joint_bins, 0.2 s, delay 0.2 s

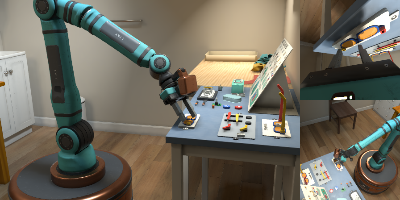R joints -19 -10 131 -39 25 55, 616 131 35, 65 -6 -76, 9 100 0, 50. Camera 1307 -836 432, -65 71 -27, 74 67 -3

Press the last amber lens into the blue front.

128 128 128 128 127 128 36
